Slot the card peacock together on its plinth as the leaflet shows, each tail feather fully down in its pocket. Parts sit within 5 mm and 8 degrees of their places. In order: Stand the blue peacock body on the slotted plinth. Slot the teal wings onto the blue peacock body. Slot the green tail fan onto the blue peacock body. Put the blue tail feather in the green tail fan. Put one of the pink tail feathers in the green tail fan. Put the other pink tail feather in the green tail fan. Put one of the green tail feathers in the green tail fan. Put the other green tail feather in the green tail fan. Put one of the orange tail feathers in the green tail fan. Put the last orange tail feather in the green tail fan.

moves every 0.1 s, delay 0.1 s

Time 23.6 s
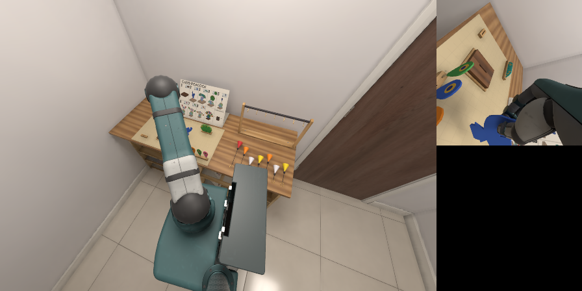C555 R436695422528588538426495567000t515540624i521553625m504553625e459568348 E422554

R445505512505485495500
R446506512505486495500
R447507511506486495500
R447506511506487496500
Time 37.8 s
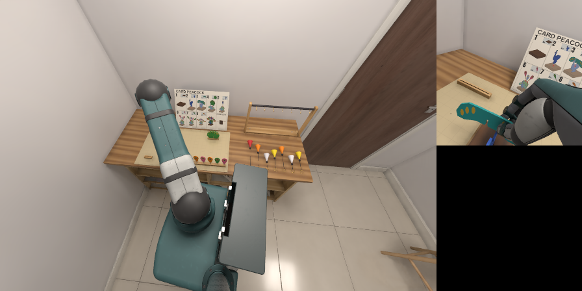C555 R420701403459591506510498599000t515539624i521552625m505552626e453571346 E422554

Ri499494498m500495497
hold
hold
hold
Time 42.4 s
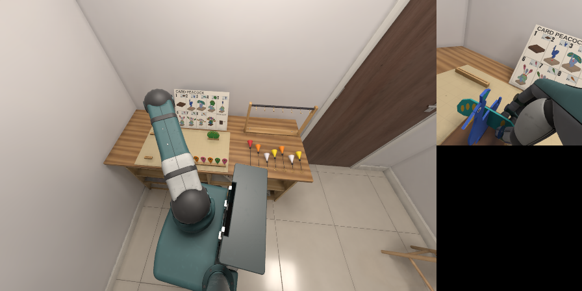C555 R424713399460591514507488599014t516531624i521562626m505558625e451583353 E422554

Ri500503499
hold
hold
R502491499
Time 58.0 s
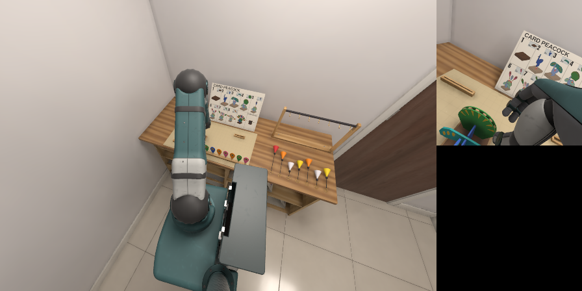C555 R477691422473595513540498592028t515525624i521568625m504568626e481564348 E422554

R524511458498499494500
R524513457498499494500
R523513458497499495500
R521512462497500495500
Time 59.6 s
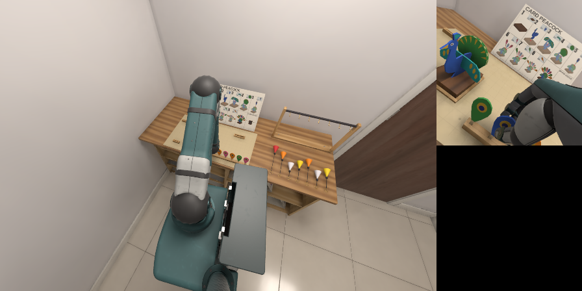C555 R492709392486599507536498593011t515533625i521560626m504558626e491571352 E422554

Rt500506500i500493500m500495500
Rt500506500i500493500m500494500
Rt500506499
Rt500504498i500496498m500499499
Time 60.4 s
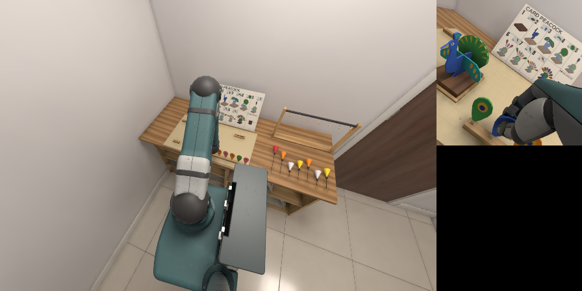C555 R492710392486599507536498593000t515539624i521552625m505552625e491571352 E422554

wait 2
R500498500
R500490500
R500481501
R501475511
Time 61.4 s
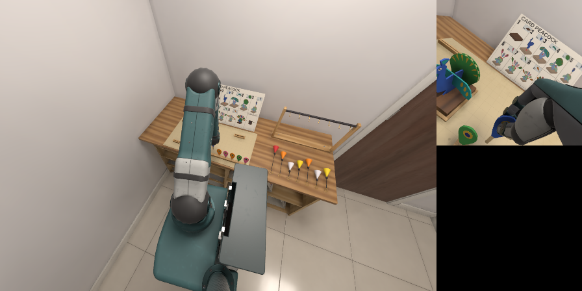C555 R492697401486599507535498594000t515539624i521552625m505552625e490561346 E422554

R466478509501492500500
R462483498501491500500
R467488495501492500500
R480493496
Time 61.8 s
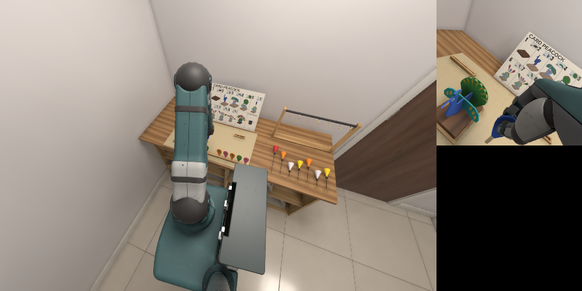C555 R481688406485599507526497597000t515539624i521552625m505552625e483556341 E422554

hold
R497500500
hold
hold
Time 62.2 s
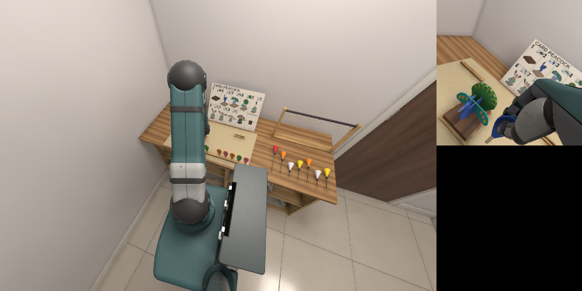C555 R476686405485599507522496597000t515539624i521552625m505552625e481554340 E422554

hold
hold
R499500500
hold
hold
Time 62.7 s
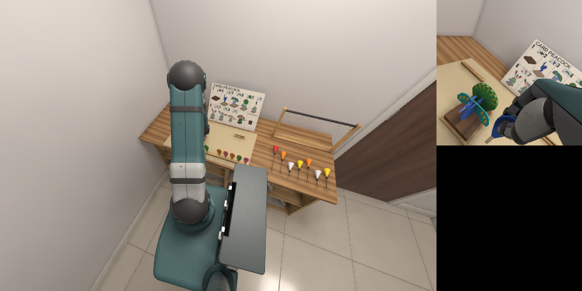C555 R476686405485599507522496598000t515539624i521552625m505552625e481554340 E422554

hold
B504500496
B515500483
Rt502513496 B531499466
B545498451
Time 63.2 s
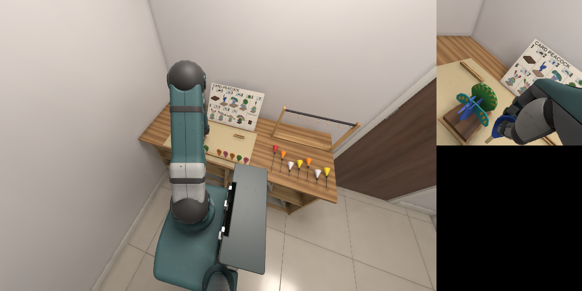C555 R475686406484598507522496598000t515539624i521552625m505552625e479554341 E422554

R498501501 B553497443
B555497441
R502500500 B552497445
B542498456
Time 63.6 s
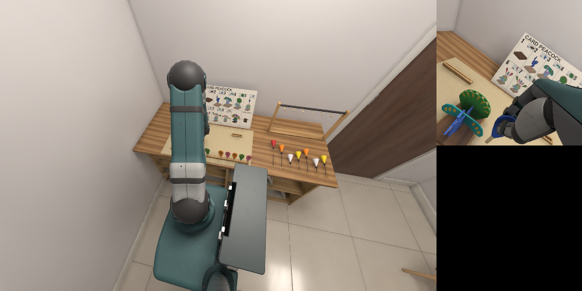C555 R476686405485599507522496597000t515539624i521552626m505552625e481554340 E422554

B528499471
hold
R502499499
R501499499
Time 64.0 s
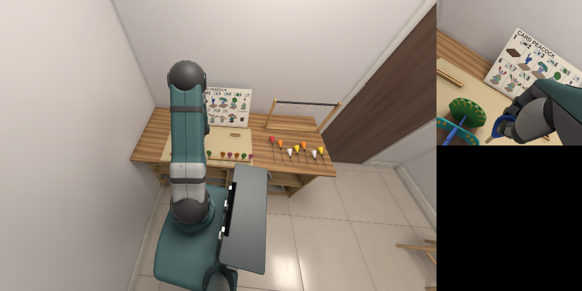C555 R477687405485599507522496597000t515540624i521552626m505552625e482554340 E422554

hold
hold
hold
hold
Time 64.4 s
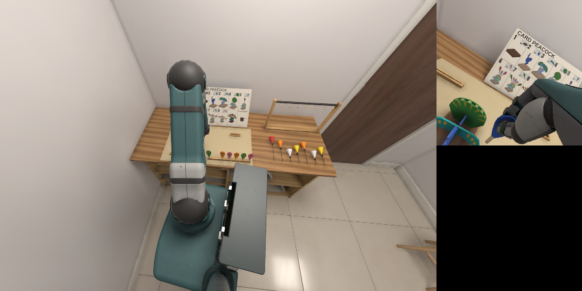C555 R476686405485599507522496598000t515540624i521552626m505552625e481554340 E422554

hold
hold
R490488508500498500500
R479475516500495500500
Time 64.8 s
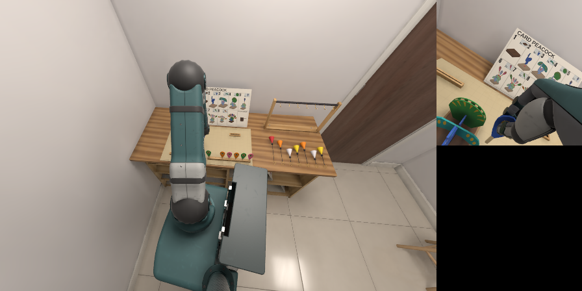C555 R476686405485599507522496598000t515540624i521552626m505552625e481554340 E422554

R471466521500493499500
R468467523500493499500
R474485520500494500500
R481504514500496500500
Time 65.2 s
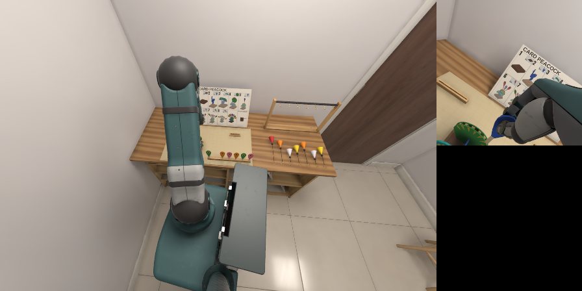C555 R465674414485599506513496599000t515540624i521552626m505552625e476549335 E422554

R489509507
R495504503
hold
R500500499
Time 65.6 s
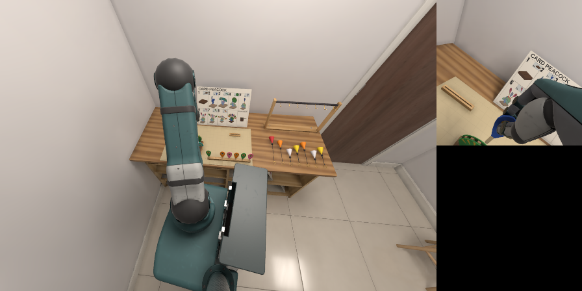C555 R460676417485599505510496599000t515540624i521552626m505552625e474552337 E422554

hold
R500501499500501501500
R500502499
R501504499
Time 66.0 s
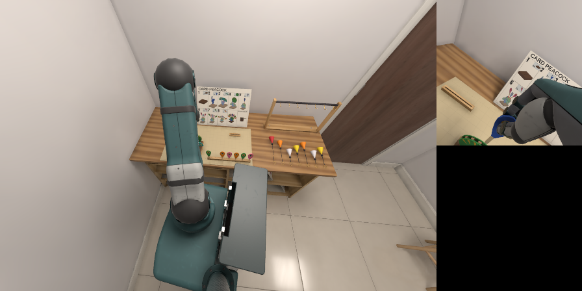C555 R460676417484599505510496599000t515540624i521552626m505552625e474552337 E422554

R500506500
R500508500
R500508500
R500506500
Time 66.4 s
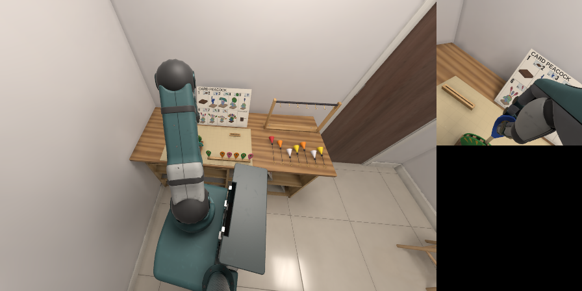C555 R460678417484599506511496599000t515540624i521552626m505552625e474553339 E422554

R500502500
hold
hold
R500504500
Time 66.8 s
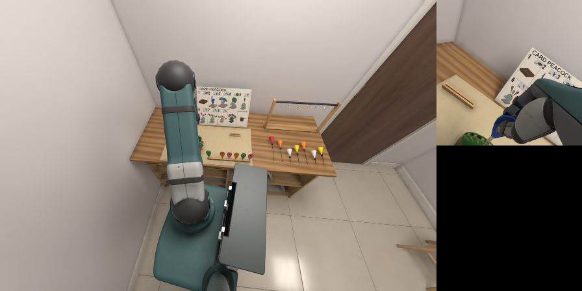C555 R460680417484599506511496599000t515540624i521552626m505552625e474554340 E422554

R500508500
R500510500
R500509500
R501506500
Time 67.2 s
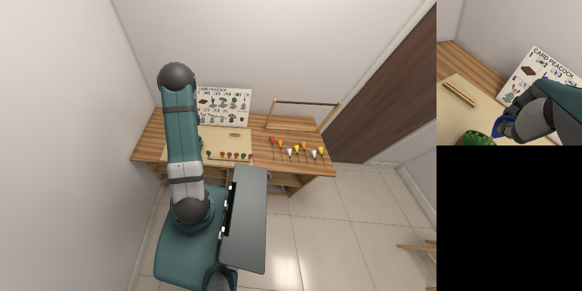C555 R460683417484599505511496599000t515540624i521552626m505552625e474556341 E422554

R501502500501501501500
hold
R500500500500500500500
hold
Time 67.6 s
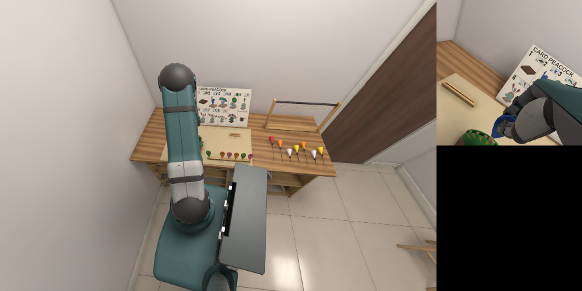C555 R460684417483598506512495599000t515540624i521552626m505552625e474557342 E422554

hold
Rt502510497i500494498
Rt501503499i500498499m500499499
Rt500499500i500501500m500501500
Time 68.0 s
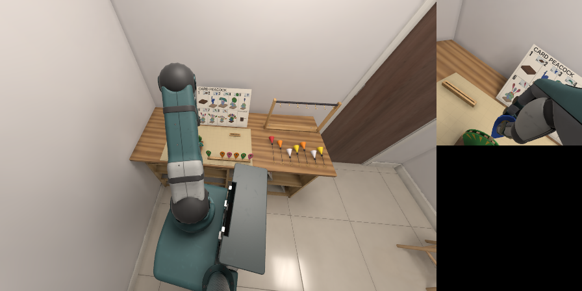C555 R460684417484598506511496599000t516539625i521553626m505552625e474557342 E422554

Rt500497500i499503500m500503500
Rt500495500i500505500m500505500
Rt500485500i500516500m500515500
Rt500488500i500513500m500513500
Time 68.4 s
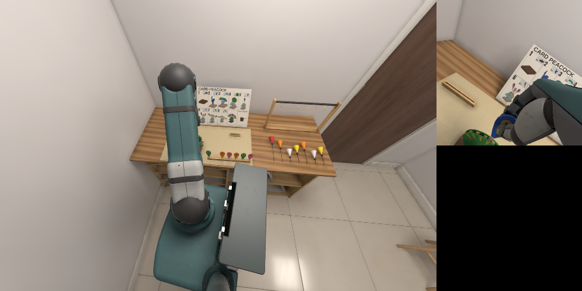C555 R460684417484598506511496599007t516535625i521557626m505557625e474557342 E422554

Rt499492500
Rt499498500
hold
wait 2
R500498499
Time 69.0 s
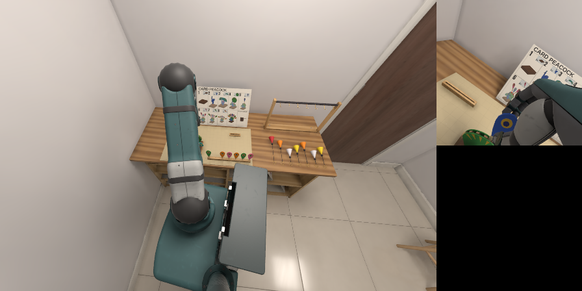C555 R460684417484598506511496599028t515525625i521568626m505568625e474557342 E422554

R501486499
R502471499
R503460497500501500500
R504458494499501500500
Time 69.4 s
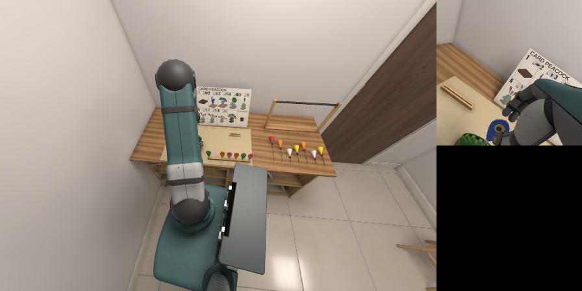C555 R461676417484598506511495599028t515525625i521568626m505568625e474553339 E422554

R508473481498502501500
R512495469498503501500
R512520470499503501500
R509537478499502500500
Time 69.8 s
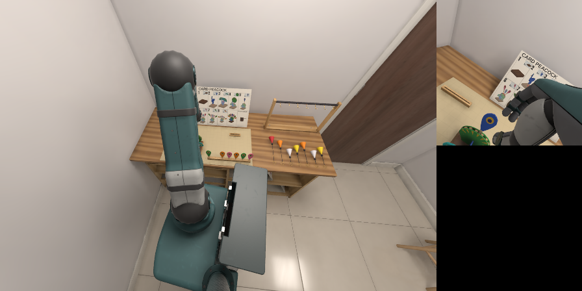C555 R465668408483598505515497599028t515525625i521568626m505568625e476544328 E422554

R507547485498502500500
R505548488
R504543489499502501500
R504536491
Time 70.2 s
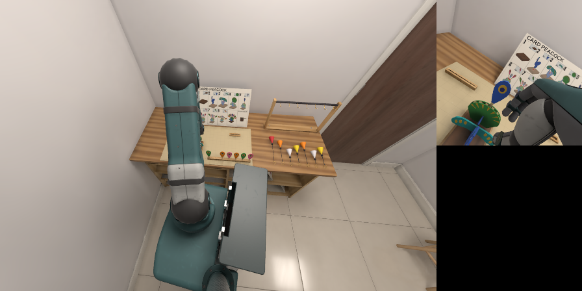C555 R467687401483598504517499598028t515525625i521568626m505568625e476552338 E422554

R503521495
R501508498
hold
hold
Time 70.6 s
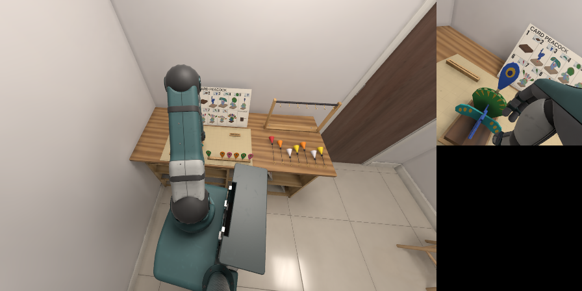C555 R468695399482598504519499598028t515525625i521568626m505568625e477559344 E422554

hold
B495500501
B486500502
B476500501
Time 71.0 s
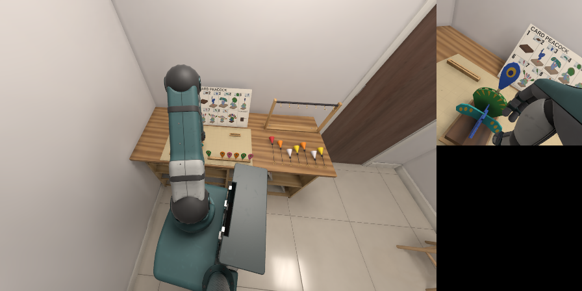C555 R468695399482598504519499598028t515525625i521568626m505568625e477559344 E422554

B466500499
B457500499
B449500501
B443500503
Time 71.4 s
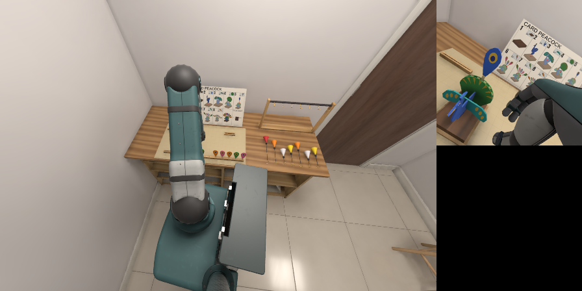C555 R468695399482598504519499598028t515525625i521568626m505568625e475559345 E422554

B437501504
B432501505
B430500507
B430500509
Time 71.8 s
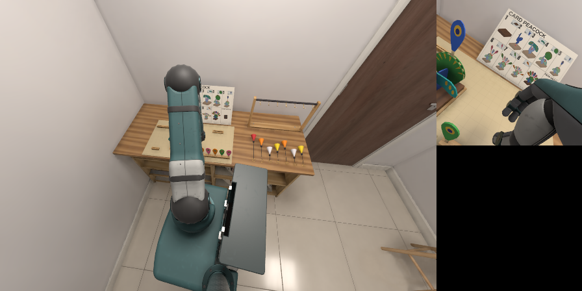C555 R468695399482598504519499598028t515525625i521568626m505568625e473559345 E422554

B431500508
B432500507
B436500508
B441500507
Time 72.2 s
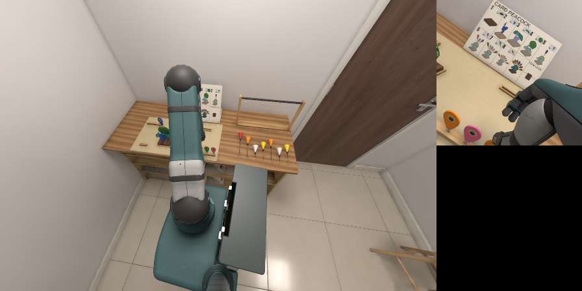C555 R468695399482598504519499598028t515525625i521568626m505568625e473559345 E422554

B448500507
B456500506
B464500505
B474501503
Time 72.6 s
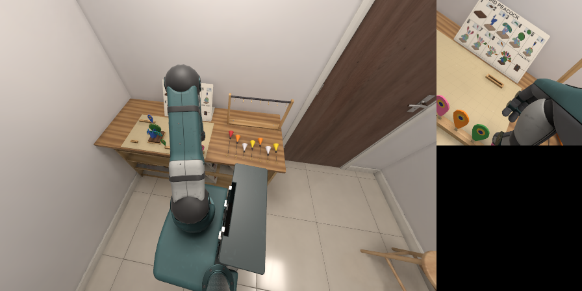C555 R468695399482598504519499598028t515525625i521568626m505568625e474559345 E422554

B484501502
hold
hold
hold
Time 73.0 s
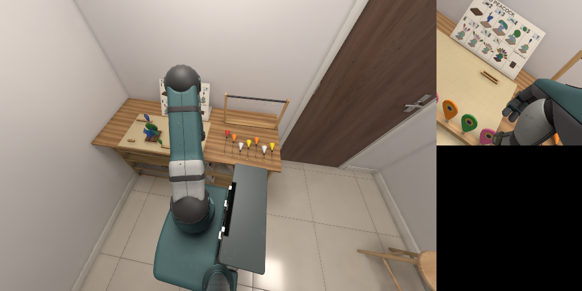C555 R468695399482598504519499598028t515525625i521568626m505568625e476559344 E422554

hold
hold
hold
R499502500t500503500i501497500m500499500 B500500500
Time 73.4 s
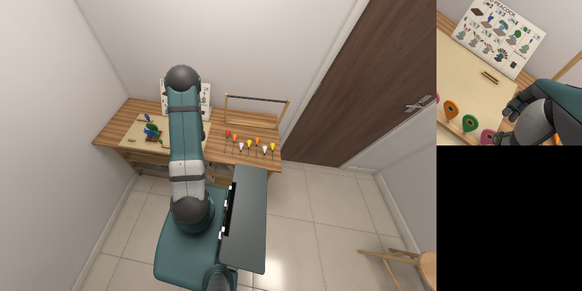C555 R468695399482598504519499598028t515525625i521568626m505568625e476559344 E422554

R499514499501500500500t500507500i501494500m500495500
R499527499t500507500i500494500
R497534500501499500500t500506500i500493500m500495500
R497532501t500506500i500493500m500495500
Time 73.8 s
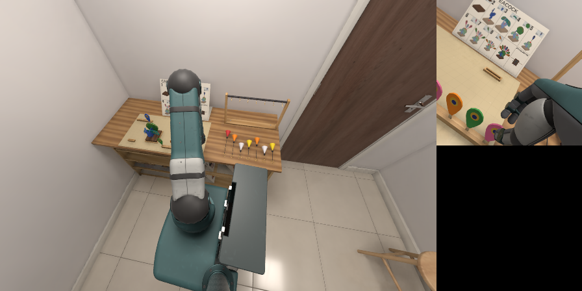C555 R467702399482598505518499598017t515531625i521563626m505564625e476564348 E422554

R498520500t500505499i500493499m500495500
Rt500506499i500493499m500495500
R500500500t500505500i500494500m500495500
Rm500495500
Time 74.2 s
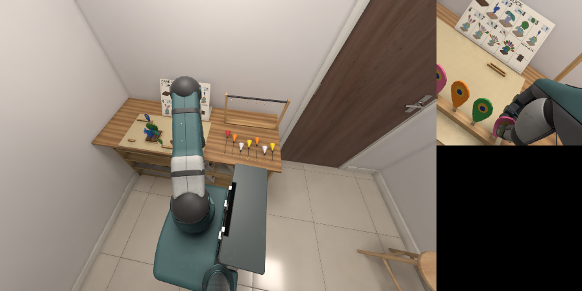C555 R467709399482598505518498598003t515538624i521554625m505558625e475572353 E422554

Rt500499500i500500499m500495500
Ri500500499m500495500
Rt501506498i499495498m500500499
Rt501513497i499492498m500500499
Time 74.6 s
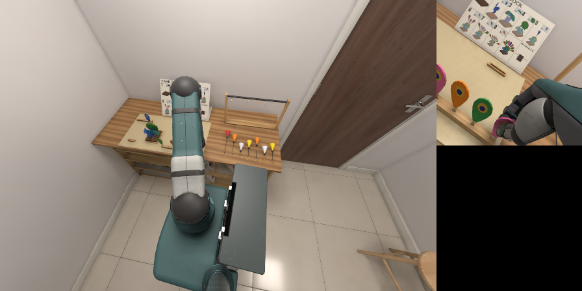C555 R467709399482598505518498598001t515537625i521553625m505553626e475572353 E422554

Rt501517495i499489497m500499498
Rt501515495m500496498
Rt501513495i499489496
hold
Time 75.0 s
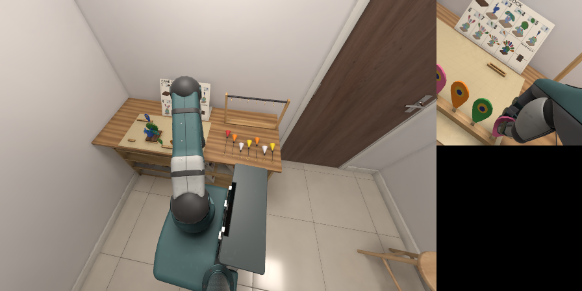C555 R467709399482598505518498598000t515540624i522552626m504555625e475572353 E422554

hold
R500498499
R500489500
R500478504
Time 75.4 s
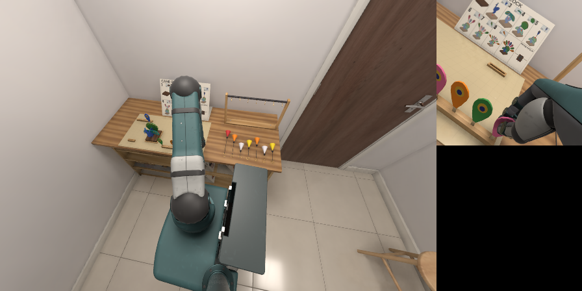C555 R467709399482598505518498598000t515540624i521552626m504554625e475572353 E422554

R500475519501503502500
R497479535502505504500
R486482540502504505500
R474482533503502506500
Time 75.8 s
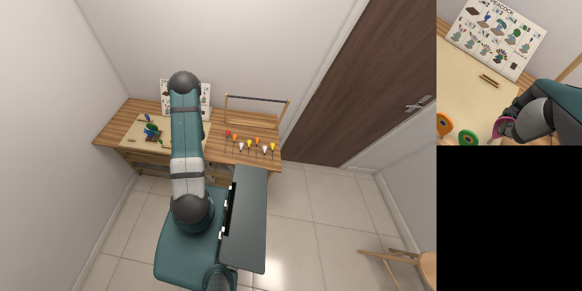C555 R465699409478597508522497597000t515540624i521551626m504554625e476566350 E422554

R465483516503499505500
R464486502502497504500
R477492498501498503500
R491498499
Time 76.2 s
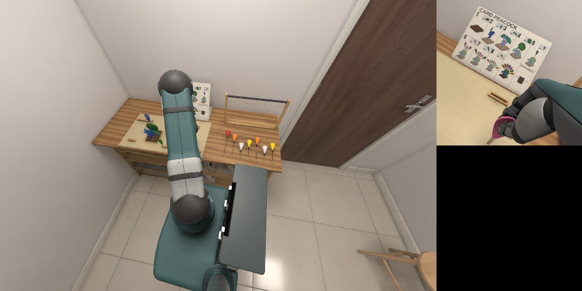C555 R452693415472595510521496598000t515540624i521551626m504554625e470564348 E422554

hold
hold
B501500500
B509500502
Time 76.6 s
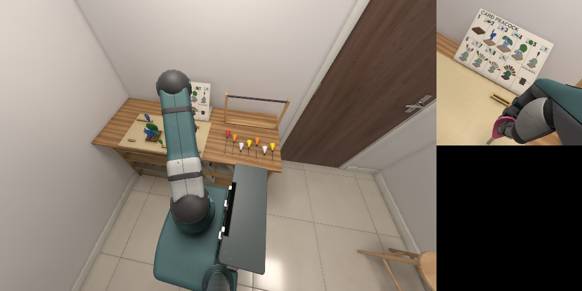C555 R451693415471595510521496598000t515540624i521551626m504554625e469564347 E422554

B524500504
B539500506
B550500507
B554500508
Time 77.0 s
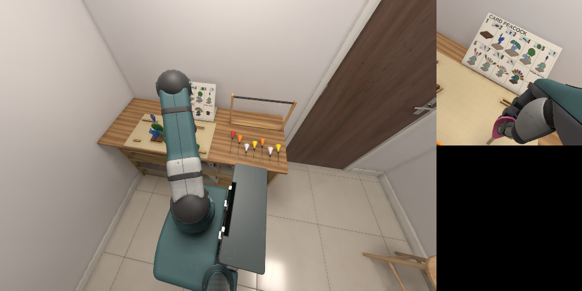C555 R451693415471595510521496598000t515540624i521551626m504554625e472564347 E422554

B551500508
Rt502514495i499489495m500497498 B542500508
B528500505
hold
